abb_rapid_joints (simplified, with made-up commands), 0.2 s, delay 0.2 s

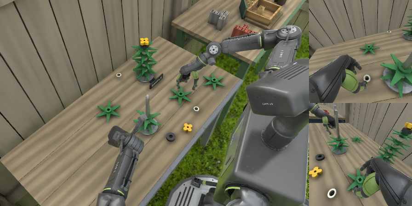R joints 57 100 -77 115 121 -36 -16, 349 -361 848, -14 37 -92, 95 31 -2, 38, tips 15 10 124, 15 83 125, 6 44 74, -10 40 66, -21 39 59. L joints 86 32 -105 107 43 -49 100, 496 -4 828, -4 -40 -92, -100 9 1, 25, tips 15 -19 124, 15 -74 125, 6 -43 74, -10 -40 66, -21 -39 60. Torso joints 346. Base. Camera 199 407 1730, 23 -56 -80, -91 -41 2
T_ROB_R: MoveAbsJ [56.7,100.1,-77.3,115.2,120.5,-36.5,-15.8], v10, fine, tool0;
T_ROB_R: g_MoveTo 38.4;
T_ROB_R: Set_thumb [14.9,10.1,124.3];
T_ROB_R: Set_index [14.9,83.2,125.1];
T_ROB_R: Set_middle [6.4,43.6,74.3];
T_ROB_R: Set_ring [-10.0,40.0,65.6];
T_ROB_R: Set_little [-21.4,38.6,59.2];
T_ROB_L: MoveAbsJ [86.4,31.5,-104.9,107.4,43.2,-48.8,99.8], v10, fine, tool0;
T_ROB_L: g_MoveTo 24.5;
T_ROB_L: Set_thumb [15.1,-19.2,124.1];
T_ROB_L: Set_index [14.9,-74.1,125.3];
T_ROB_L: Set_middle [6.5,-43.3,73.8];
T_ROB_L: Set_ring [-9.8,-40.0,66.3];
T_ROB_L: Set_little [-21.5,-38.7,59.7];
Set_torso [346.4];
Set_base [0.0,0.0,0.0];

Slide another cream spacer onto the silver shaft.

T_ROB_R: MoveAbsJ [61.5,107.7,-88.2,103.7,141.9,-46.0,-46.9], v300, fine, tool0;
T_ROB_R: Set_thumb [14.9,10.3,124.3];
T_ROB_R: Set_index [14.9,83.9,125.0];
T_ROB_R: Set_middle [6.4,43.8,73.7];
T_ROB_R: Set_ring [-10.1,40.0,65.8];
T_ROB_R: Set_little [-20.7,38.8,58.9];
T_ROB_L: MoveAbsJ [83.6,28.9,-105.3,105.5,39.5,-48.9,102.2], v60, fine, tool0;
T_ROB_L: g_MoveTo 24.6;
T_ROB_L: Set_thumb [14.7,-19.3,124.1];
T_ROB_L: Set_index [15.6,-74.2,125.4];
T_ROB_L: Set_middle [6.5,-43.3,73.9];
T_ROB_L: Set_ring [-9.9,-40.1,66.0];
T_ROB_L: Set_little [-21.2,-38.6,59.8];
Set_torso [345.1];
